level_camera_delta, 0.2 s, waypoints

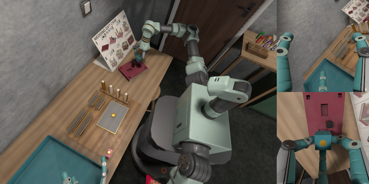R 117 787 761, -10 99 -8, -13 7 99, 33, tips 0 -28 146, 25 14 146, -14 8 146. L -130 606 -3, -49 7 87, 87 10 48, 142, tips 0 82 147, 71 -41 147, -71 -41 147. Camera 928, 11 86 49, 99 -13 0

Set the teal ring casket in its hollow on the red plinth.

R506546510501498500485t500507498i493493497m502499499 L500500500500500500500
